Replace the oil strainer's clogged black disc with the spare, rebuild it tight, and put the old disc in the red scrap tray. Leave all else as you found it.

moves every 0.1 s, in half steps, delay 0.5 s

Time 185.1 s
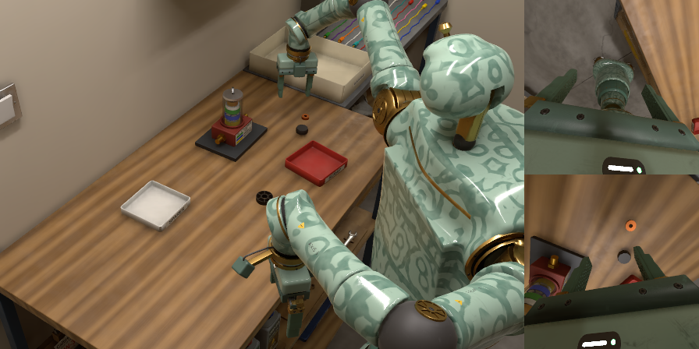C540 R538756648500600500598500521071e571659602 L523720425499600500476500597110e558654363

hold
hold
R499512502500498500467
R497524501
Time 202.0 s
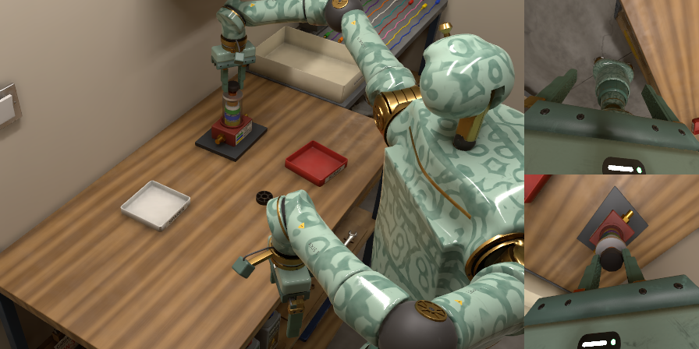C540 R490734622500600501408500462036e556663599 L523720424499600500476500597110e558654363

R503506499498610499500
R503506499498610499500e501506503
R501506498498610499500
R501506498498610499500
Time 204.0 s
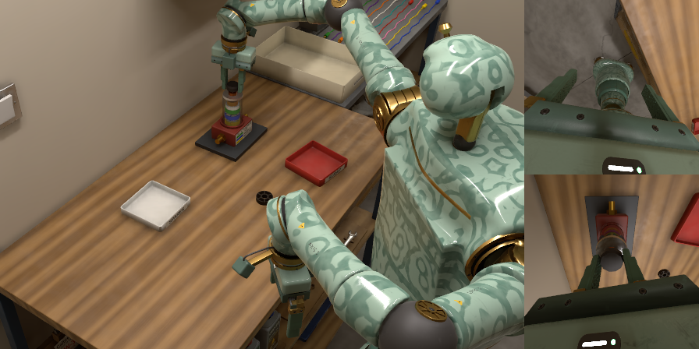C540 R490734622500600501588501453036e555661598 L523720425499600500476500597110e558654363

R501506498496602499500
R501506498498564499500
R501506498498524499500
hold
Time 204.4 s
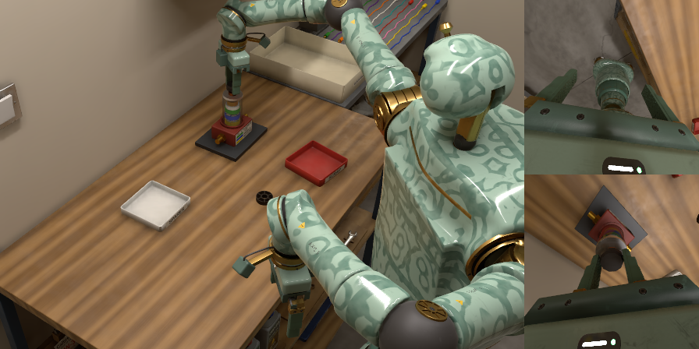C540 R490734622500600501525501403036e555660598 L523720424499600500476500597110e558654363

hold
R500500500500500500500
hold
hold
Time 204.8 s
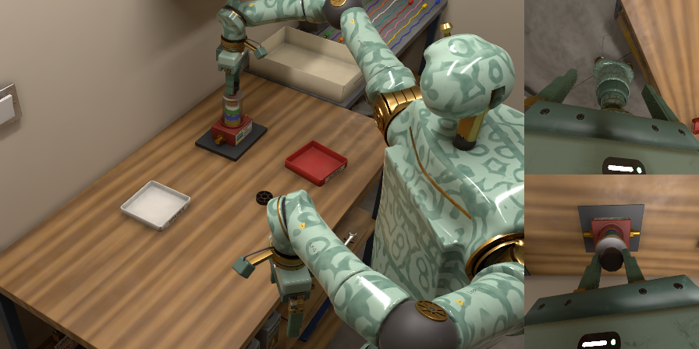C540 R490734622500600501466501406036e555660597 L523720424499600500476500597110e558654363

hold
R500502500497484501513
R501506498497462501500
R503504499500434500500
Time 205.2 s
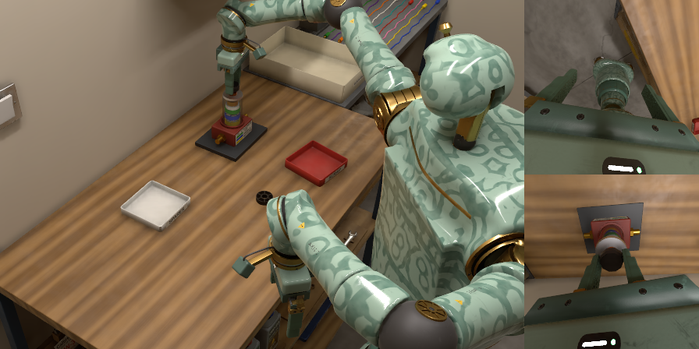C540 R490734622500600501466501406035e555659597 L523720425499600500476500597110e558654363

R502500501500412500500
R500498500500402500500
R500500500502400501500
R500500500501398503500
R503498499501398503500
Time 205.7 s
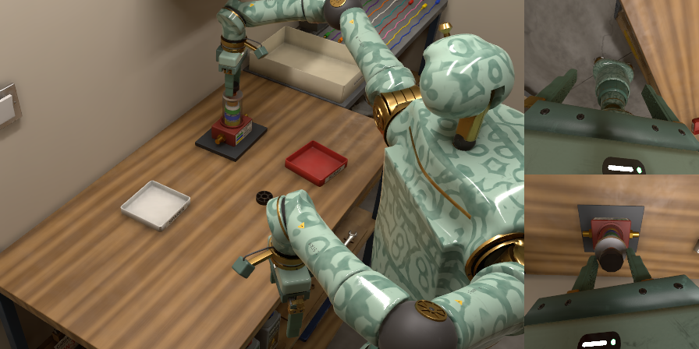C540 R490735622500600500486500401048e555660598 L523720425499600500476500597110e558654363

R503498499502398501500
R500498500502400501500
R500500500500400500500
R500500500500398500500
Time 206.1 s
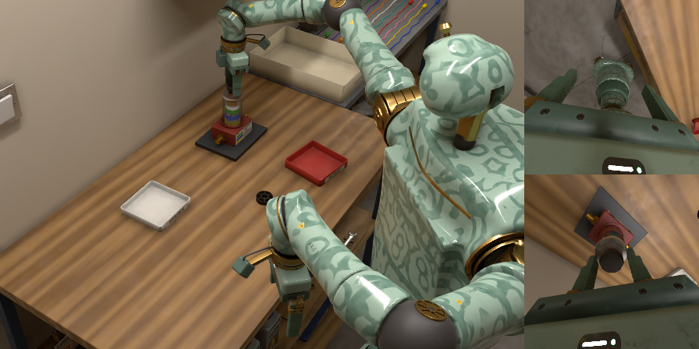C540 R489735622500600500565500424048e555661598 L523720425499600500476500597110e558654363

R500500500502398501500
R502498501502400501500
R503498499502400501500
R501498498501398503500
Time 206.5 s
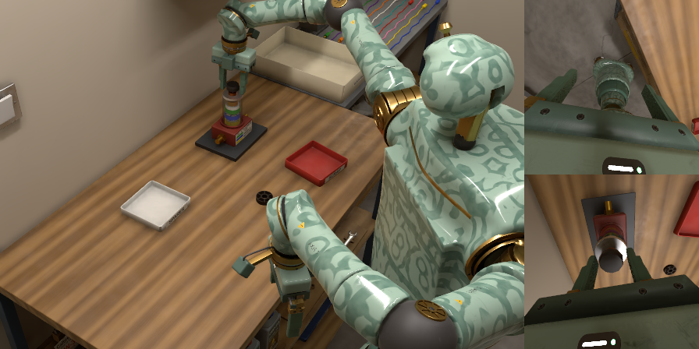C540 R490735622500600500600500490048e556661598 L523720425499600500476500597110e558654363

R500498500499398502500
R500500500500398500500
R500500500502398501500e502508504
R500500500502400501500
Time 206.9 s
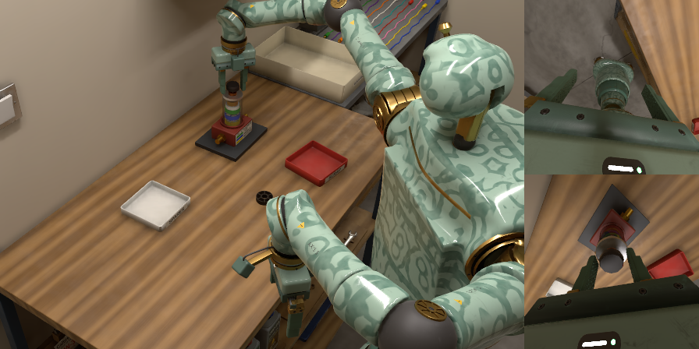C540 R490735622500600500584500555048e556661598 L523720425499600500476500597110e558654363

R503500499500400500500
R503500499500398500500
R500498500501398503500
R500498500501400503500
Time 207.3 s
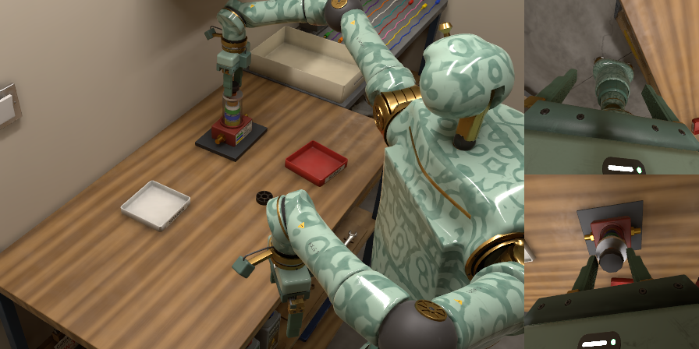C540 R490735622500600500512500599048e556662599 L522720425499600500476500597110e558654363

R500500500500400500500
R500500500500398500500
R502500501502398501500
R503498499502400501500
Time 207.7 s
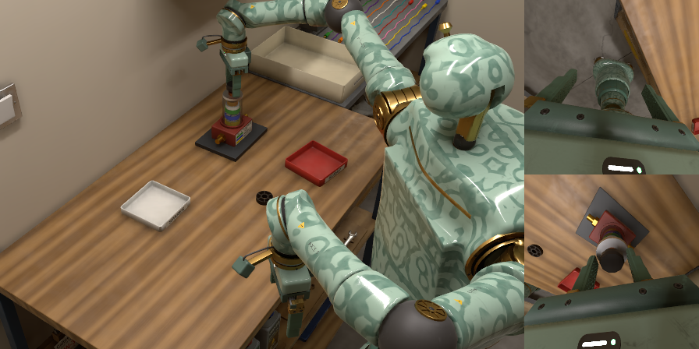C540 R490735622500600500439500579048e556663599 L523720425499600500476500597110e558654363

R503498499500400500500
R500498500500406500500
R500500500500442500500
R500500500500480500500
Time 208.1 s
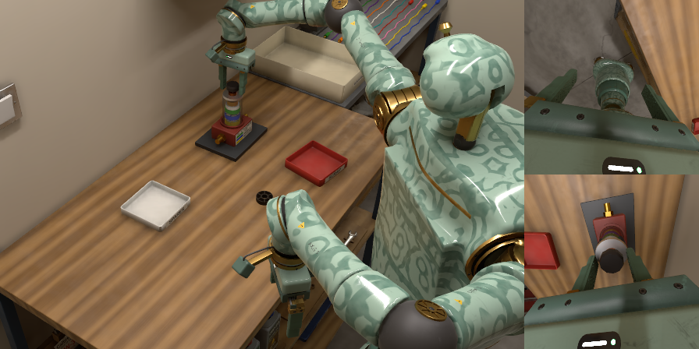C540 R489735622500600500403500523048e556663599 L523720425499600500476500597110e558654363

hold
hold
R503498499500516500476
R503498499500538500500
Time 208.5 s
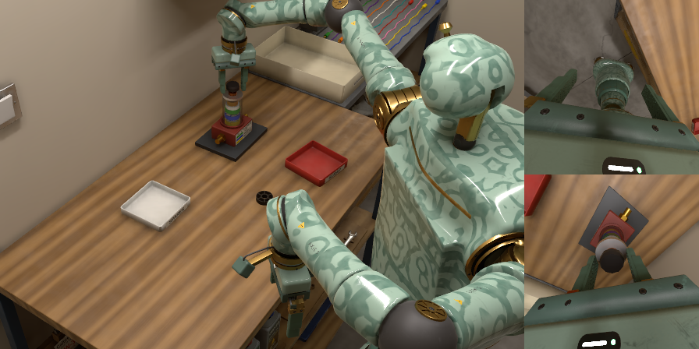C540 R490735622500600500412500453048e556663599 L523720425499600500476500597110e558654363

R500498500500566500500e504502501
R500498500500588500500
R500498500500598500500
R500498500498602499500
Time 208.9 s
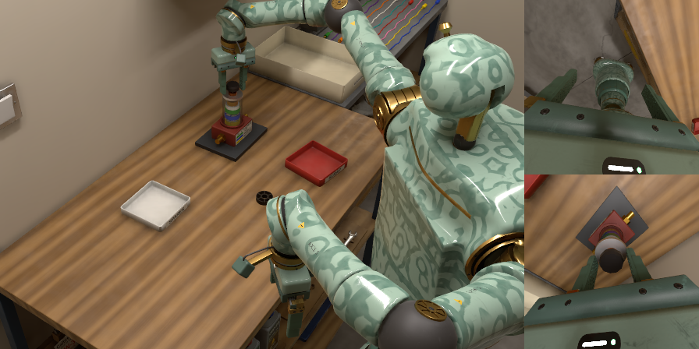C540 R490735622500600500412500453048e556663599 L523720425499600500476500597110e558654363

R503498499498602499500
R503498499498602499500
R503498499498602499500e501504503
R503498499498602499500
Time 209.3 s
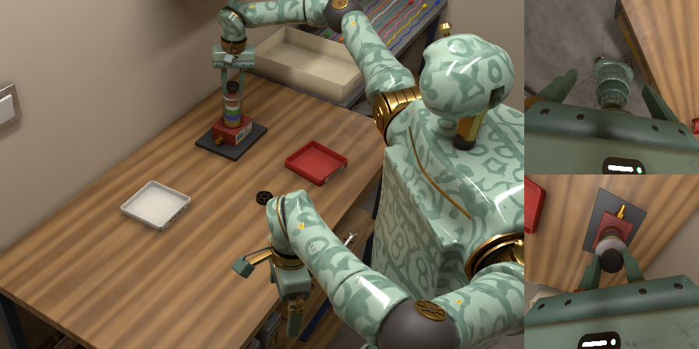C540 R490735622500600500401500515036e556663599 L523720425499600500476500597110e558654363

R501498498498600499500
R501498498497600498500
R503498499497602498500
R503498499497602498500
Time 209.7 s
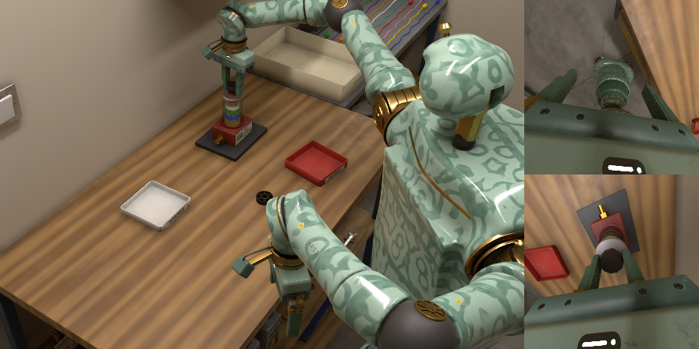C540 R490735622499600501433499574036e557663599 L523720424499600500476500597110e558654363

R503498499497602501500
R501498498497602501500
R501498498497600501500
R501498498497600501500e502502501
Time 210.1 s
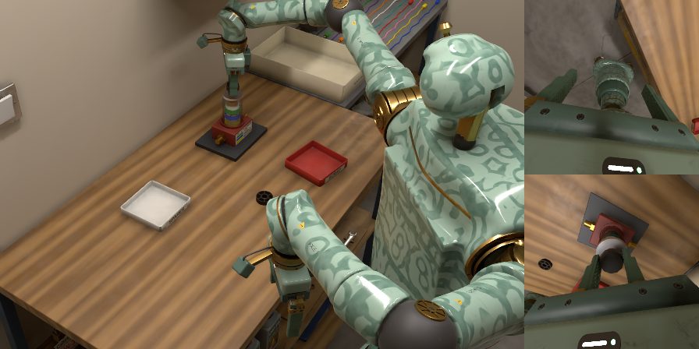C540 R490735622500600501503499600036e556662599 L523720425499600500476500597110e558654363

R501498498497602501500
R501498498497602501500
R501498498497602501500
R501498498498602499500
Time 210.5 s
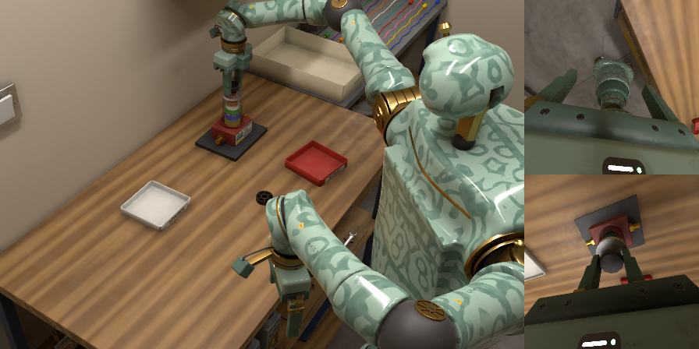C540 R490735622500600501572499569036e556662598 L523720425499600500476500597110e558654363

R501498498498600499500e503500499
R501498498500600500500
R503498499498602499500
R503498499498602499500
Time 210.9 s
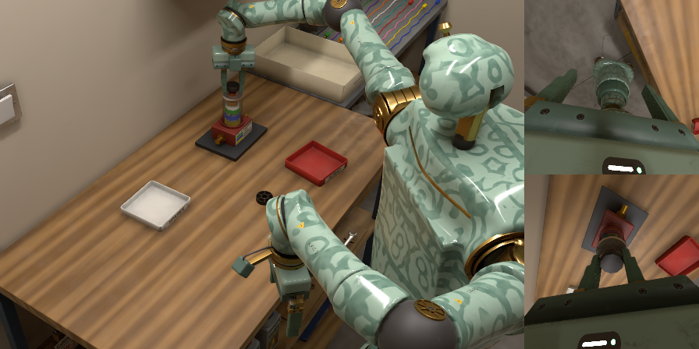C540 R490735622500600500600500499036e556661598 L523720425499600500476500597110e558654363

R501498498498600499500
R501498498498600499500e497502501
R501498498497602498500
R501498498497596498500
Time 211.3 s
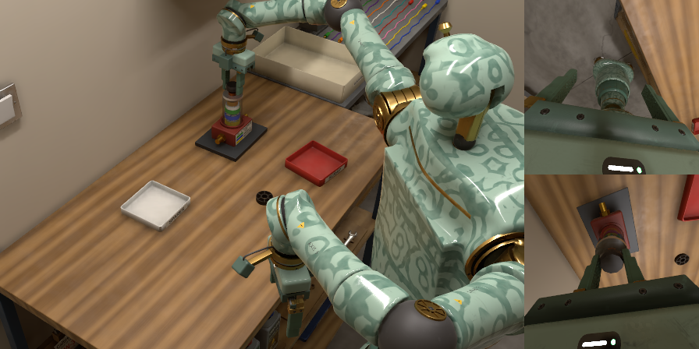C540 R490735622500600501571501430036e556661598 L523720425499600500476500597110e558654363

R501498498497558501500
R501498498497520501500
hold
hold
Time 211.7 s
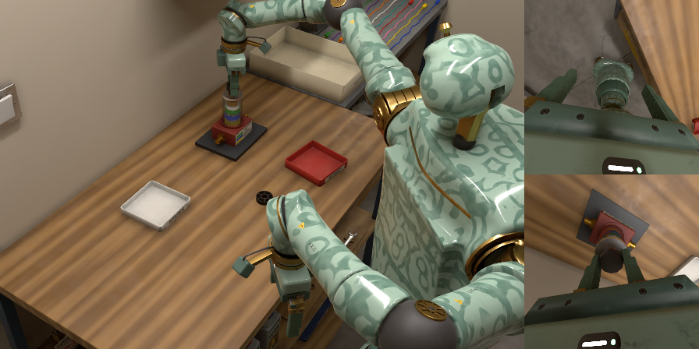C540 R490735622500600501502501400036e555661598 L523720425499600500476500597110e558654363

R500498500499484502513
R500498500499462502500
R501498498499434502500
R503500499500412500500
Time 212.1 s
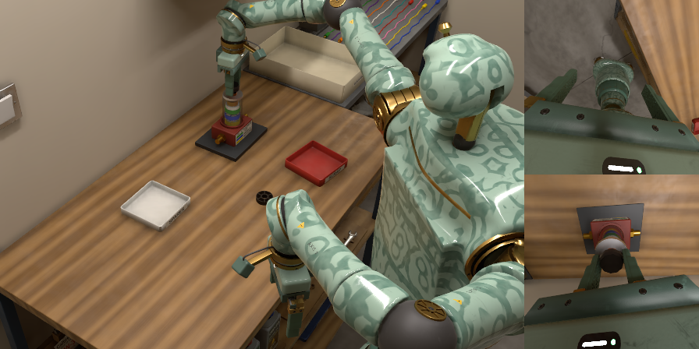C540 R490735622500600501466501406036e555660597 L523720425499600500476500597110e558654363

R502500501500402500500
R500500500500398500500
R501500498500398500500
R501498498500398500500
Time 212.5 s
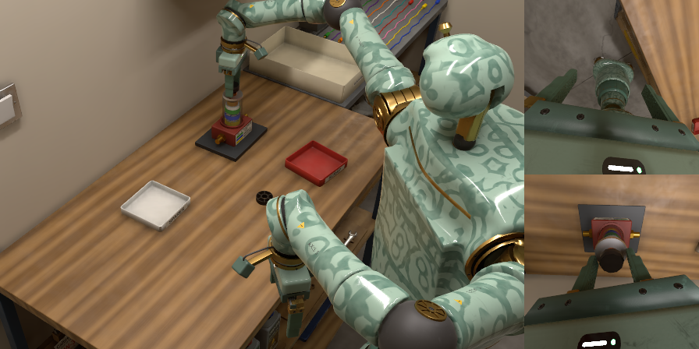C540 R489735622500600501494501400049e555660598 L523720425499600500476500597110e558654363

R500498500501398503500
R502500501501400503500
R502500501502400501500
R500498500502398501500
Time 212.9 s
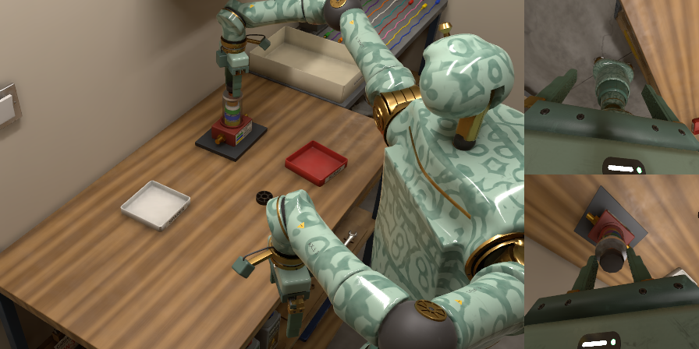C540 R490735622500600500557500418049e555661598 L523720425499600500476500597110e558654363

R500498500500398500500
R500498500500400500500
R500500500501400503500
R503500499501398503500
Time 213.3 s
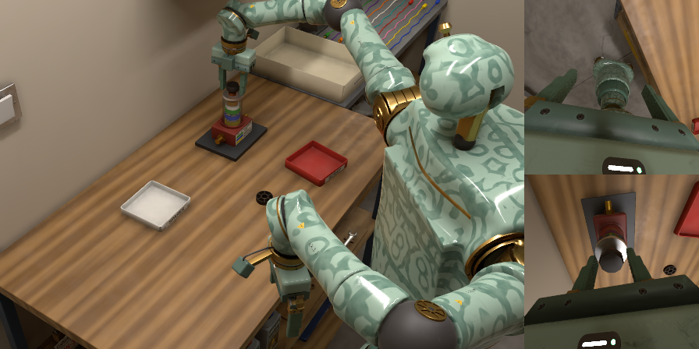C540 R490735622500600500600500491049e556661598 L523720425499600500476500597110e558654363

R503498499502398501500e504508505
R500498500502398501500
R500500500500400500500
R500498500500400500500
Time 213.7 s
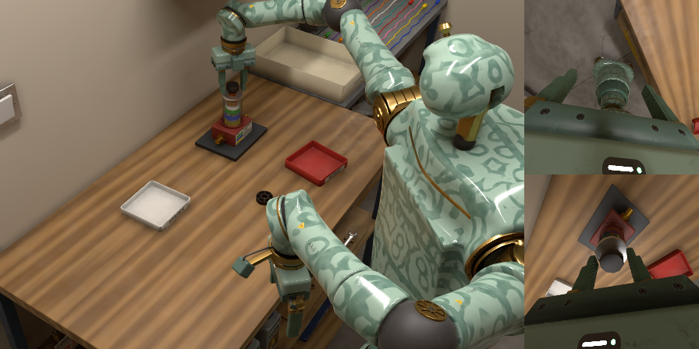C540 R489735622500600500578500563049e556662598 L523720425499600500476500597110e558654363

R501498498502398501500
R503500499501398503500
R502500501500400500500
R500498500500400500500
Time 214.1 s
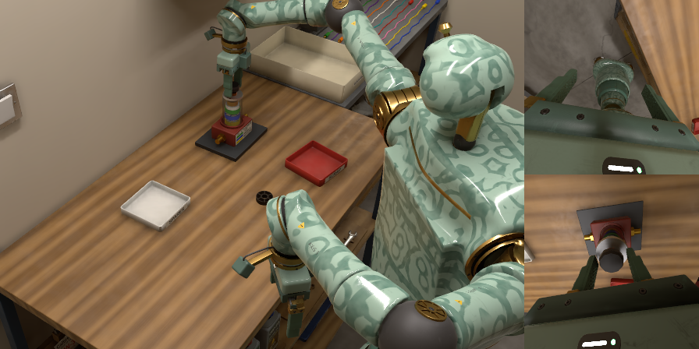C540 R490735622500600500521500598049e556663599 L523720425499600500476500597110e558654363

R500498500502398501500
R500500500501398503500
R502500501500400500500
R503498499500400500500
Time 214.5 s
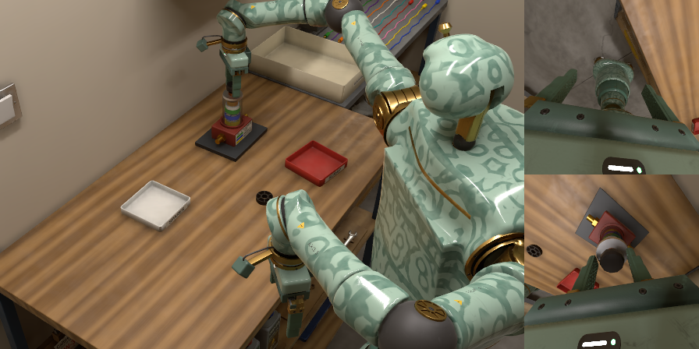C540 R490735622500600500447500585049e556663599 L523720425499600500476500597110e558654363

R501498498500398500500
R500498500502406501500
R500500500502442501500
R500500500500480500500
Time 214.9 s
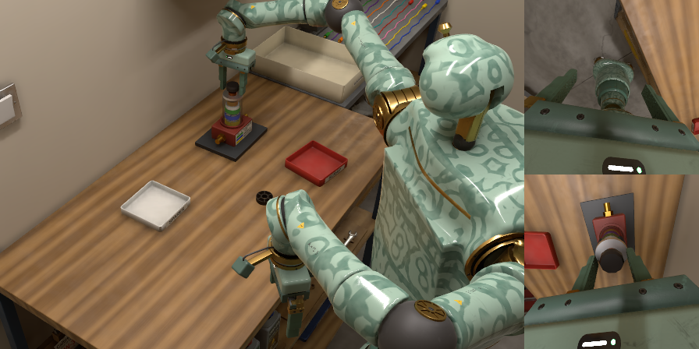C540 R490735622500600500403499523049e556663599 L523720425499600500476500597110e558654363

hold
hold
R503498499500516500475
R503498499500538500500
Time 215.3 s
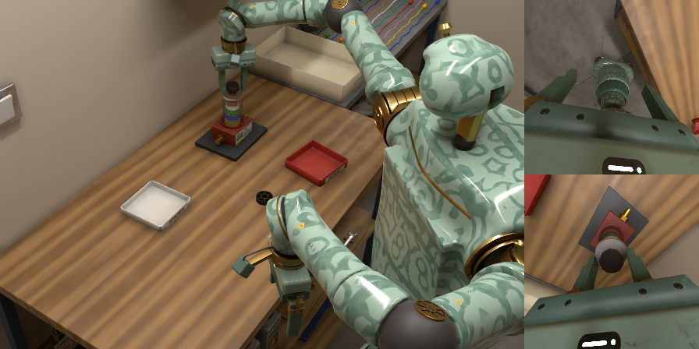C540 R490735622500600501411500455049e556663599 L523720425499600500476500597110e558654363

R500498500500566500500
R500498500498588499500e499506502
R501498498498598499500
R503498499500602500500
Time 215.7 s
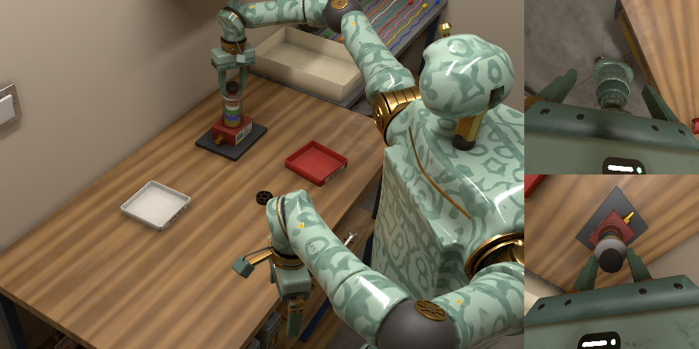C540 R489735622500600500412500453046e556663599 L523720425499600500476500597110e558654363

R503498499498602499500
R503498499498602499500
R501498498498600499500
R501498498498602499500
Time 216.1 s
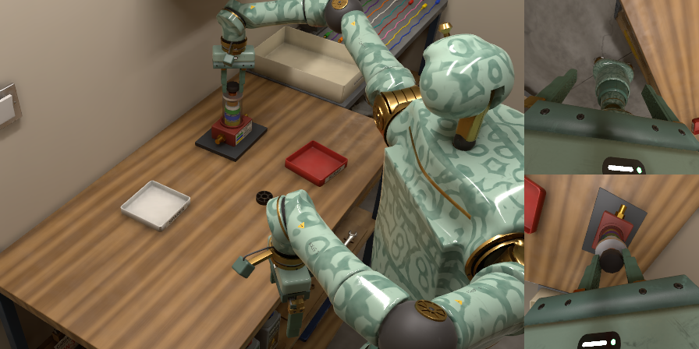C540 R490735622500600500400500505036e556663599 L523720425499600500476500597110e558654363

R501498498497602498500
R503498499497600498500e499506502
R503498499497602498500
R501498498497602501500
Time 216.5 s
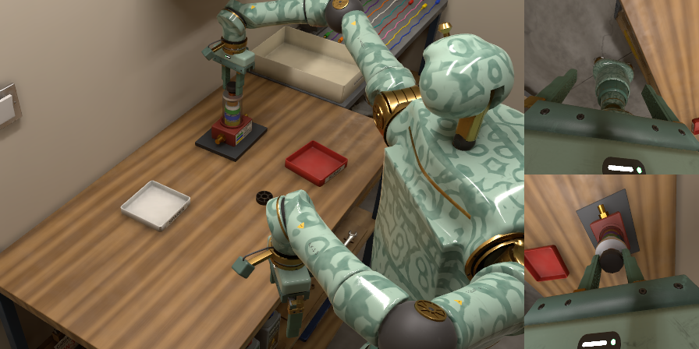C540 R490735622499600501440499580035e556663599 L523720425499600500476500597110e558654363

R501498498497602501500
R501498498497602501500
R501498498497600501500
R501498498497600501500
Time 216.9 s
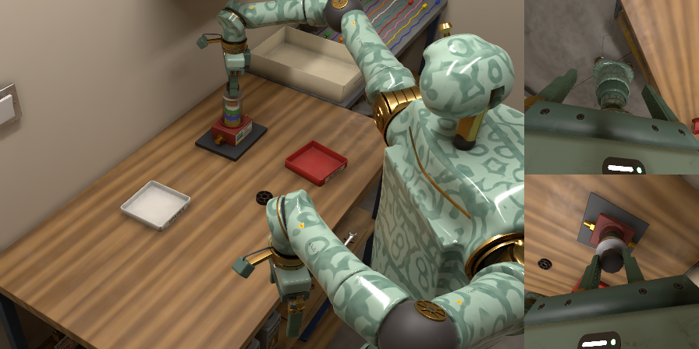C540 R490735622500600501503499600035e556663599 L522720425499600500476500597110e558654363

R501498498497602501500
R501498498497602501500
R501498498497600501500
R501498498497602501500e503504502
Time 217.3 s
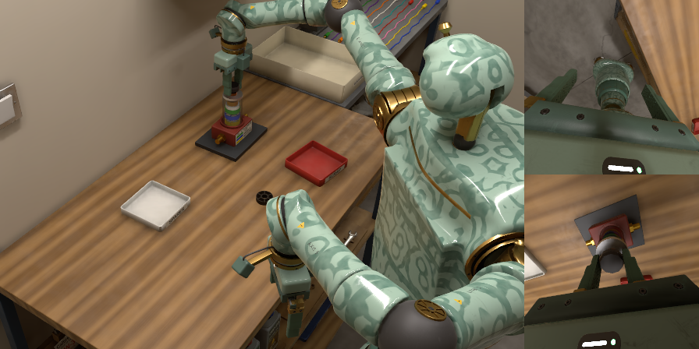C540 R490735622500600501578499562035e556662598 L522720425499600500476500597110e558654363

R501498498498602499500
R501498498498600499500
R501498498498600499500
R501498498498602499500
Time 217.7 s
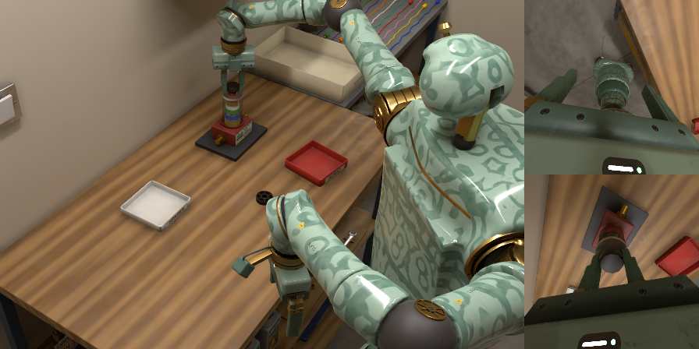C540 R490735622500600501600500490035e555661598 L523720425499600500476500597110e558654363

R503498499498602499500
R503498499498602499500
R501498498497602498500e497504501
R501498498496594499500
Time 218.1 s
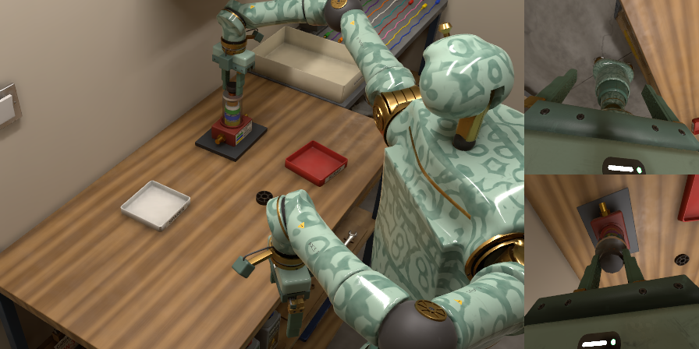C540 R490735622500600501565501424035e556661598 L523720425499600500476500597110e558654363

R501498498497558501500
R501498498497520501500
hold
hold
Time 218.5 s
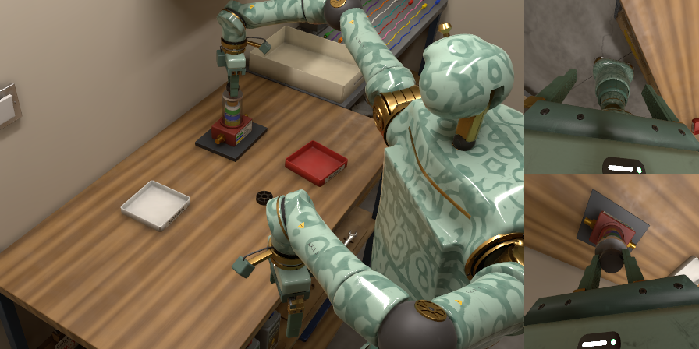C540 R490735622500600501492501400035e555661598 L523720425499600500476500597110e558654363

R501498498497484501513
R501498498497462501500
R500498500499434502500
R500500500499412502500
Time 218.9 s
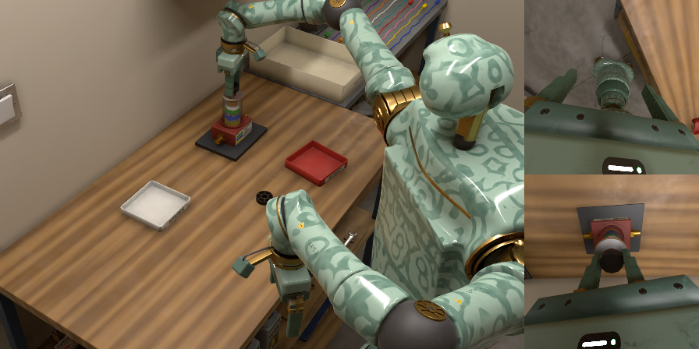C540 R490735622500600501467501406035e555661598 L523720425499600500476500597110e558654363

R503500499500402500500
R503500499500398500500
R500498500502398501500
R500500500502400501500
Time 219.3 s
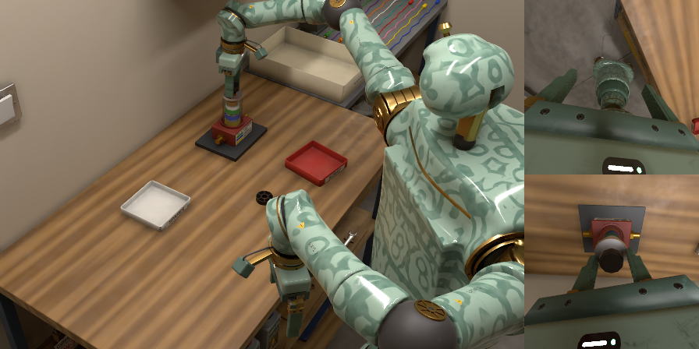C540 R490735622500600501487501401048e555661598 L523720425499600500476500597110e558654363

R502500501500400500500
R502498501499398502500
R500498500501398503500
R501498498502398501500
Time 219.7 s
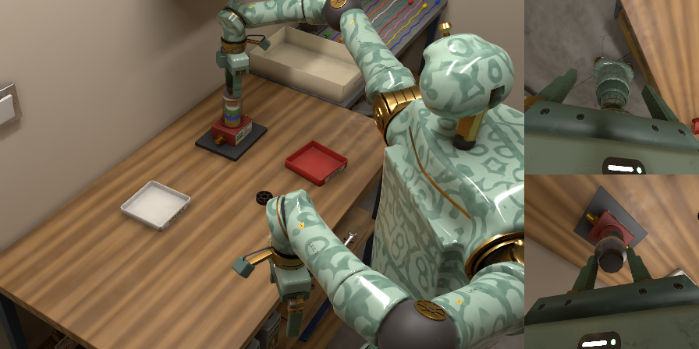C540 R490735622500600500565500424048e555661598 L523720425499600500476500597110e558654363

R500498500502398501500
R500498500502400501500
R500500500500400500500
R502500501500398500500
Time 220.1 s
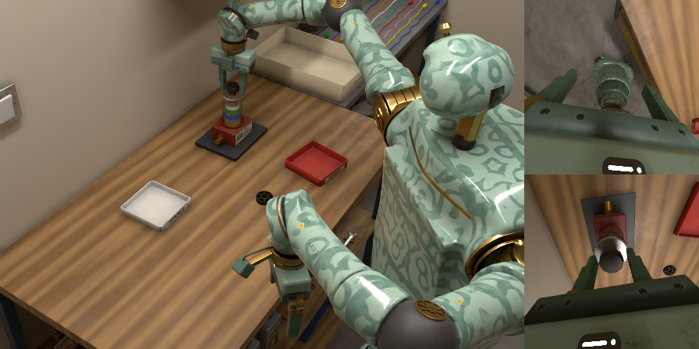C540 R490735622500600500598500482048e556662598 L523720425499600500476500597110e558654363

R502500501501398503500
R501498498501400503500
R501498498500400500500e501508503
R500498500500398500500
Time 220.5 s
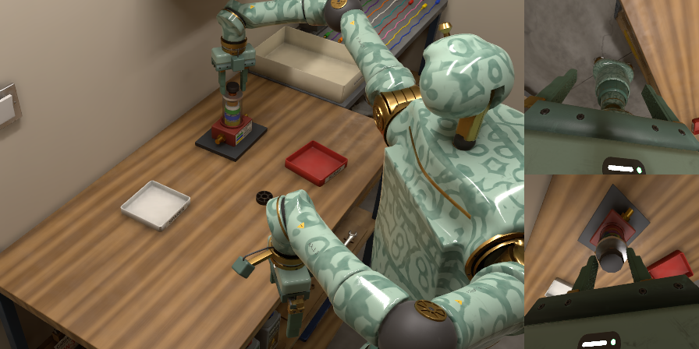C540 R489735622500600500577500563048e555662598 L523720425499600500476500597110e558654363

R502500501502398501500
R502500501501398503500
R501498498500400500500
R501500498500400500500
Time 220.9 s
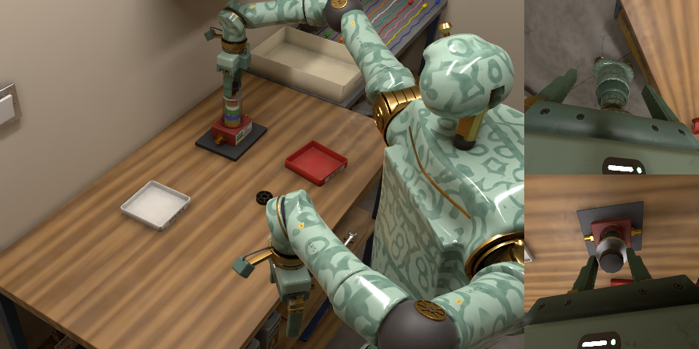C540 R490735622500600500511500599048e556663599 L523720425499600500476500597110e558654363

R500500500502398501500
R502500501501398503500
R502498501500400500500
R501498498500400500500
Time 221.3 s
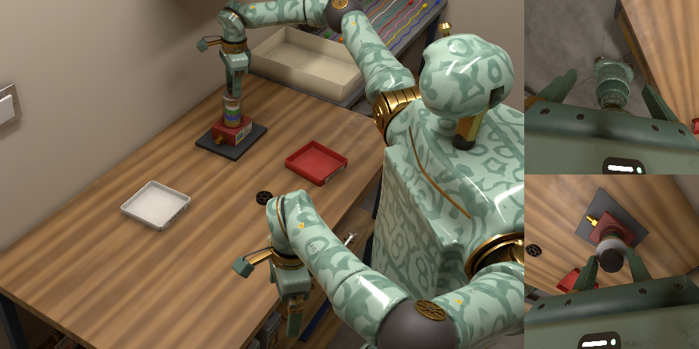C540 R490735622500600500438500579048e556663599 L523720425499600500476500597110e558654363

R500498500502398501500
R500500500502406501500
R503500499500442500500
hold
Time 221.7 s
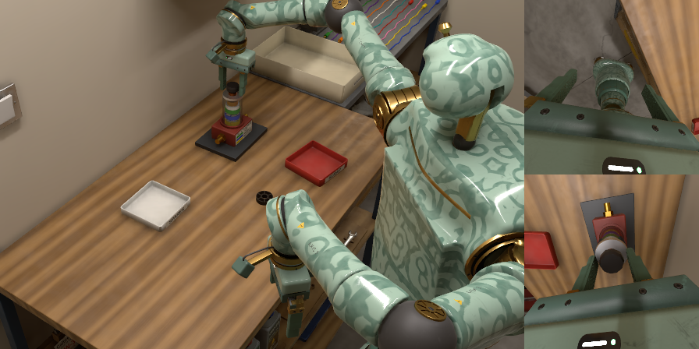C540 R490735622500600500403500523048e556663599 L523720425499600500476500597110e558654363

R500498500500498500500
R500498500500500500500
hold
R502500501500502500476
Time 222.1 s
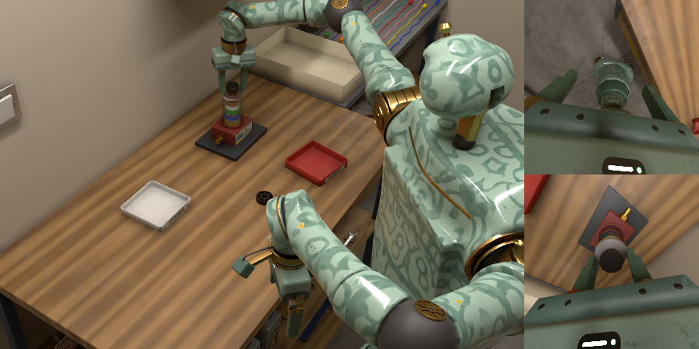C540 R490735622500600500412500452048e556663599 L523720425499600500476500597110e558654363

R500498500500516500500
R500498500500536500500
R501498498500564500500
R501498498498590499500e502504501
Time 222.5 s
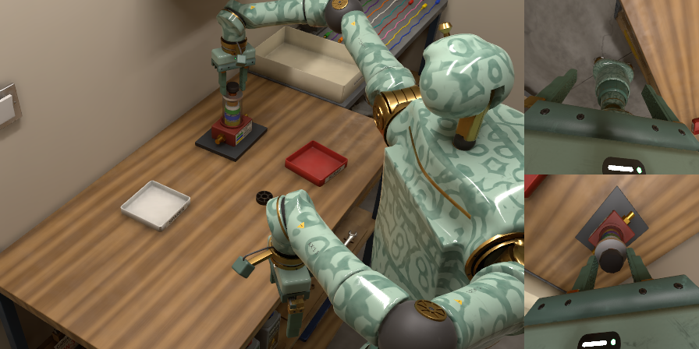C540 R490735622500600500413500451048e556663599 L523720425499600500476500597110e558654363

R501498498498600499500
R503498499498602499500
R503498499498600499500
R503498499499600497500
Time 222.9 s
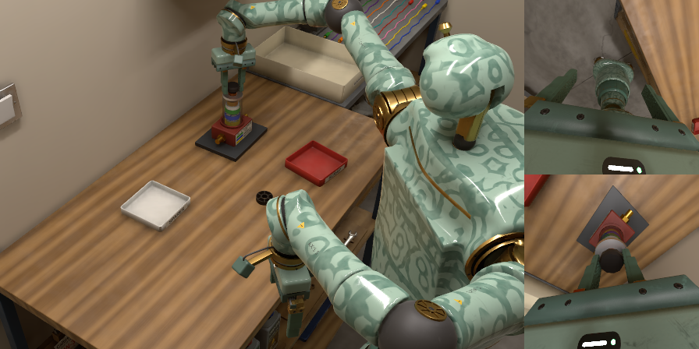C540 R490735622500600500405500469036e556663599 L523720425499600500476500597110e558654363

R501498498499602497500
R501498498498602499500
R501498498497602498500e500502500
R503498499497602498500
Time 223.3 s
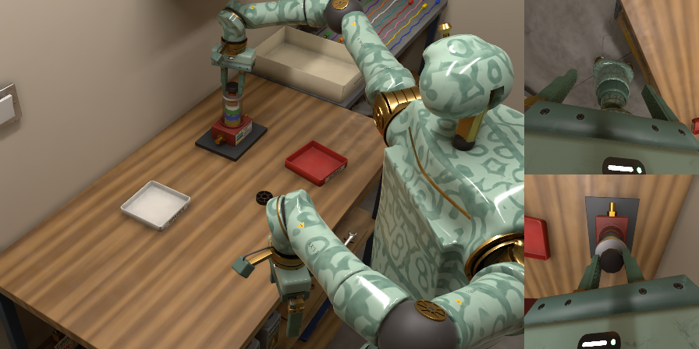C540 R490735622499600500414499551036e557663599 L523720425499600500476500597110e558654363

R503498499496602499500
R501498498496600499500
R501498498496600499500
R501498498497602501500e503504502
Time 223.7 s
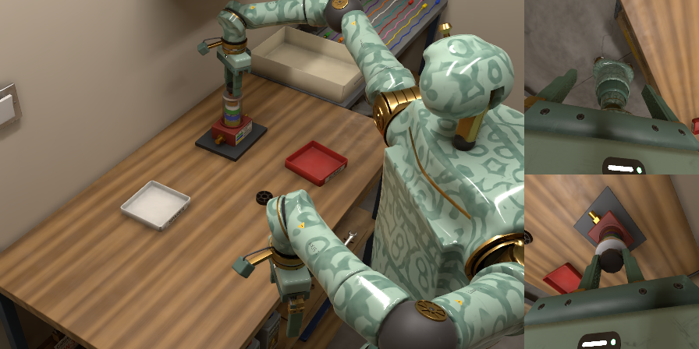C540 R490736622499600501465499593036e556663599 L523720425499600500476500597110e558654363

R501498498497602501500
R501498498497602501500
R501498498497602501500
R501498498497600501500
